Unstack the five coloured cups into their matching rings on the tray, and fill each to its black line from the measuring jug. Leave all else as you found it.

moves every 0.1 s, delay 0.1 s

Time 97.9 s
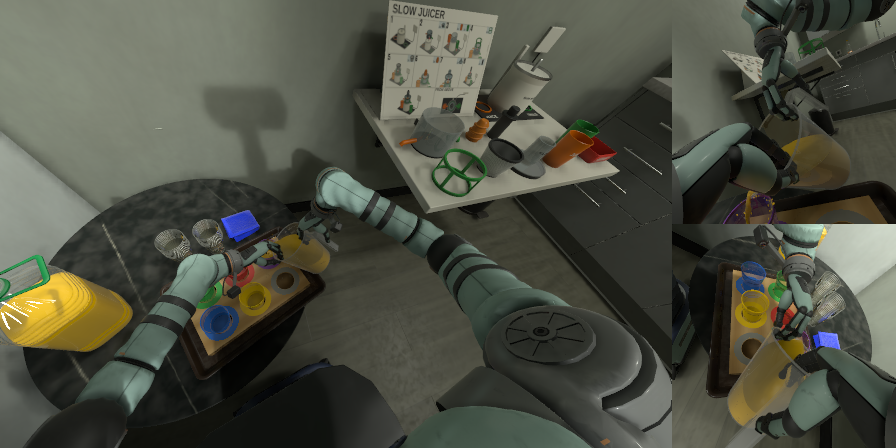C556 R509642326540591485409541509049t513509605i518571606m504570606e577597298 L483658316563577507457543421000t513465604i517455605m504455604e435611227 E471539

hold
R498495499500500501500
R498494499 L501498498499501499500
R498494499500501501500
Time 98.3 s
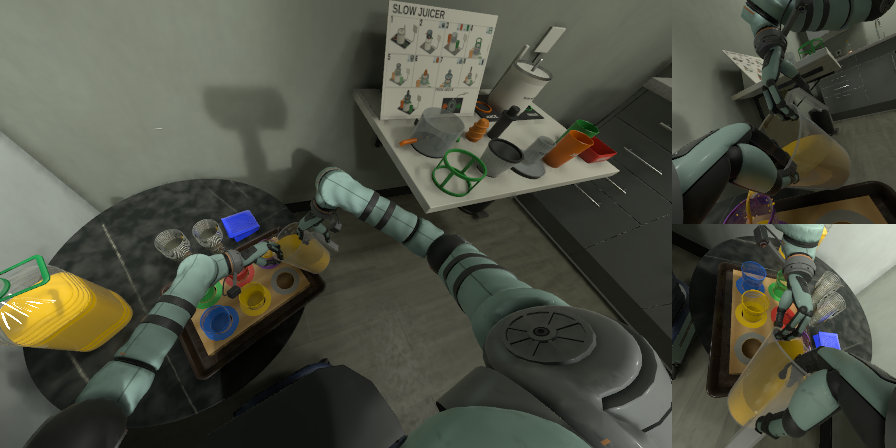C556 R509642326540590485409542508049t513509605i518571606m504570606e577597298 L483658316563577507457543421000t513465604i517455605m504455604e435611227 E471539

L500498499500500499500
R498495499
hold
hold
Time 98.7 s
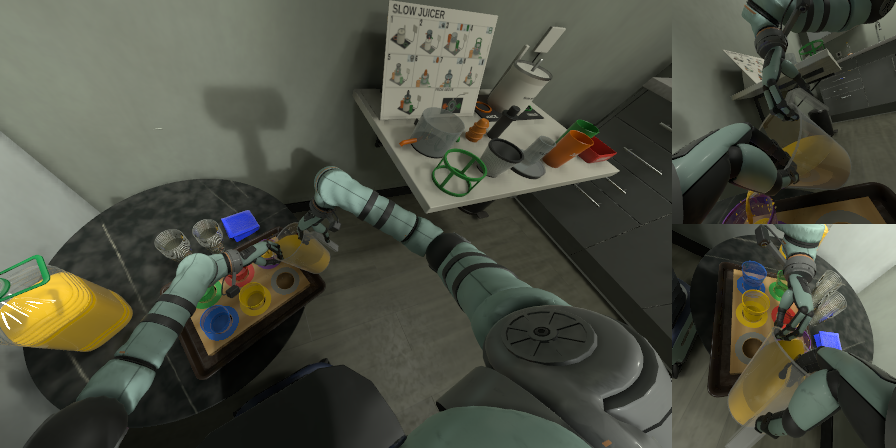C556 R509642326541590484410543508049t513509605i518572606m504571606e577596299 L483658316565576507457543421000t513465604i517455605m504455604e435611228 E471539

hold
hold
hold
hold
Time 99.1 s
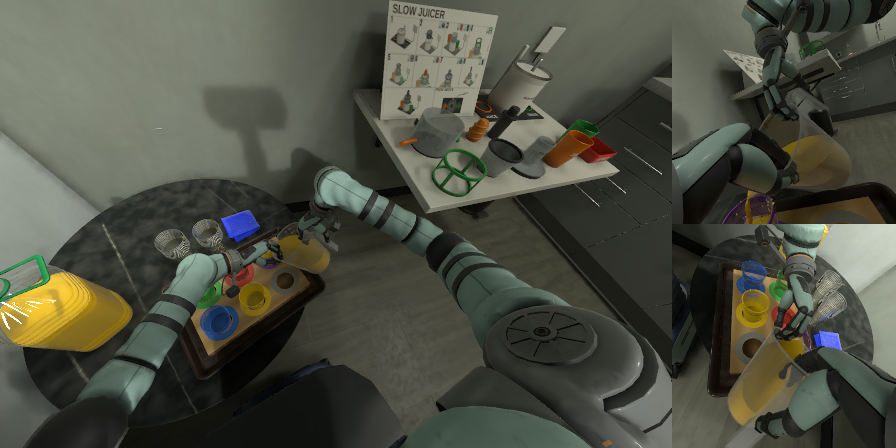C556 R509642326541590484410543508049t513509605i518572606m504571606e577596299 L483658316565576507457543421000t513465604i517455605m504454604e435611228 E471539

hold
hold
hold
hold
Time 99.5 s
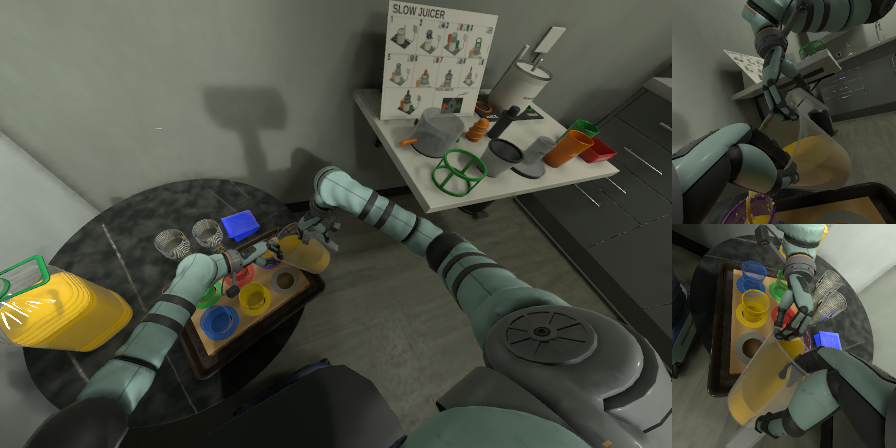C556 R509642326541590484410543508049t513509605i518572606m504571606e577596299 L483658316565576507457543421000t513465604i517455605m504454604e435611228 E471539

hold
hold
hold
Rt503533492
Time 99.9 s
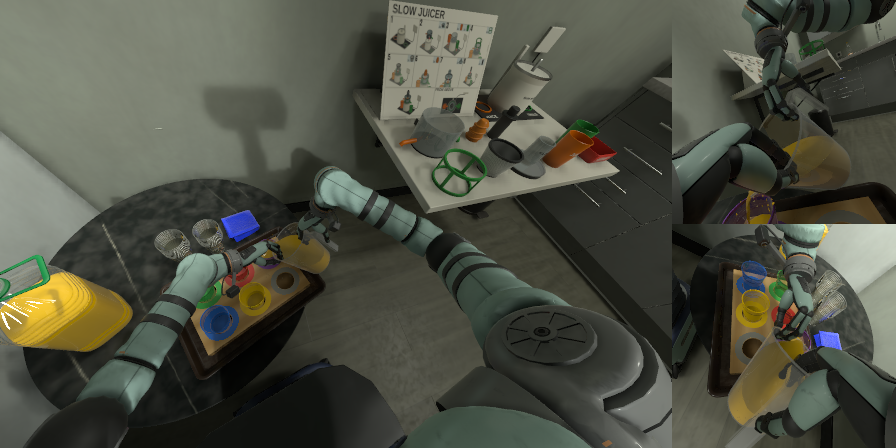C556 R509642326541590484410543508049t513509605i518572606m504571606e577596299 L483658316565576507457543421000t513465604i517455605m504454604e435611228 E471539

hold
hold
hold
hold
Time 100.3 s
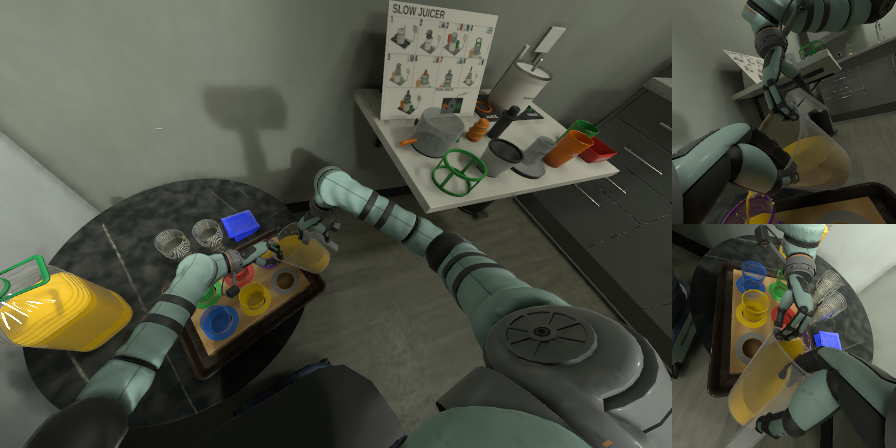C556 R509642326541590484410542508049t513509605i518572606m504571606e577596299 L483658316565576507457543421000t513465604i517455605m504455604e435611228 E471539

R498494499501500501500
L501498498500500499500
R497494500500501501500
L501498499500500499500
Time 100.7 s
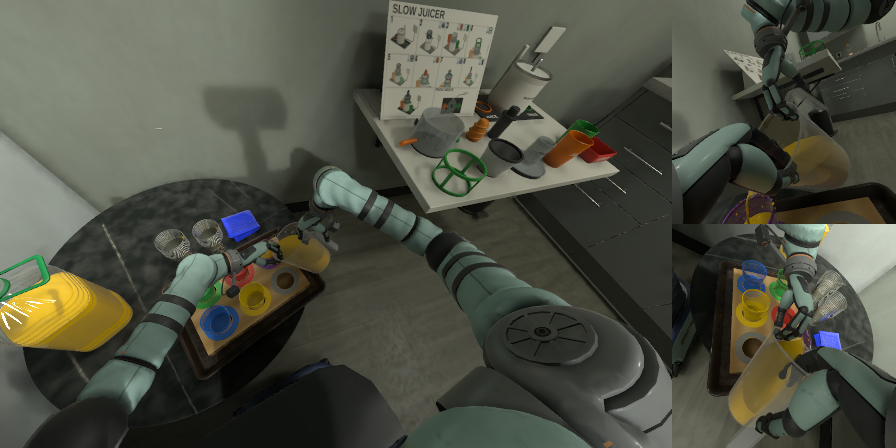C556 R509642326542590485410543508049t513509605i518572606m504571606e576596299 L483658316565576507458543420000t513465604i517455605m504455604e435611228 E471539

R498494499
L501498498
hold
hold
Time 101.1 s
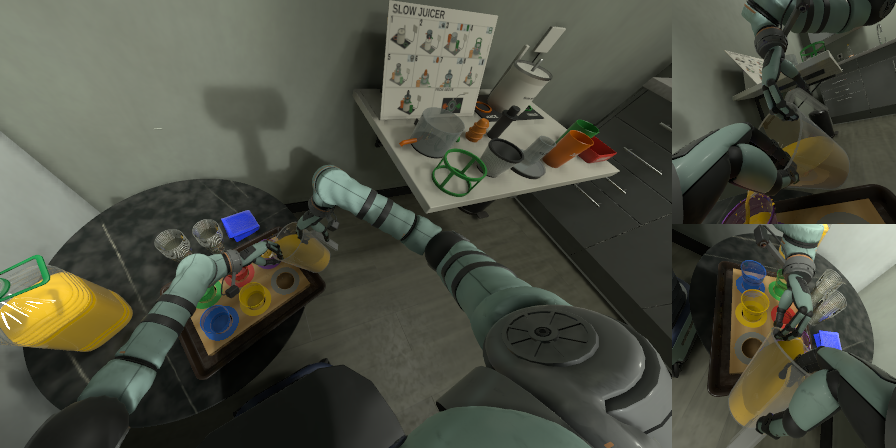C556 R509641326542589484410544509049t512509605i518572606m504571606e576596299 L483658316566575507458544420000t513465604i517455605m504455604e435611228 E471539

hold
hold
hold
hold
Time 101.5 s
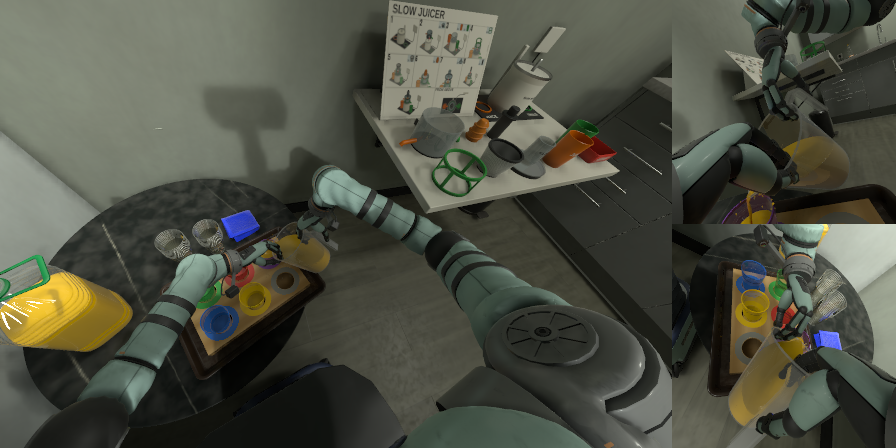C556 R509641326542589484410544509049t512509605i518572606m504571606e576596299 L483658316566575507458544420000t513465604i517455605m504455604e435611228 E471539

Rt505533492
hold
hold
hold
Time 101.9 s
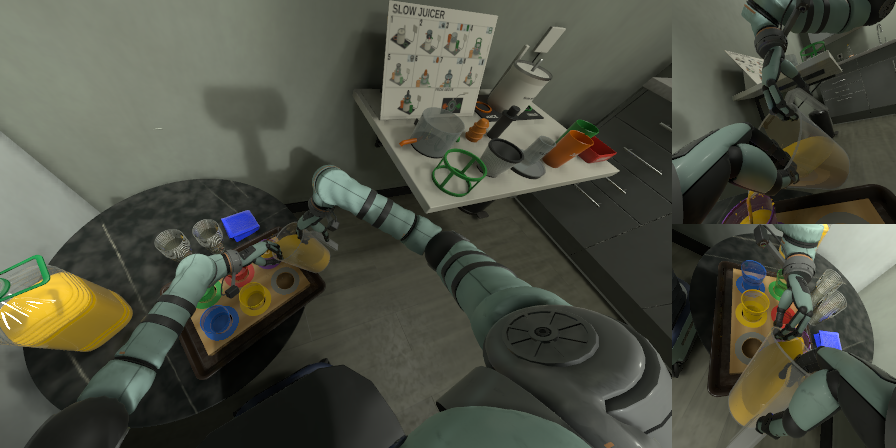C556 R509641326542589484410544509049t512509605i518572606m504571606e576596299 L483658316566575507458544420000t513465604i517455605m504455604e435611228 E471539

hold
hold
hold
hold
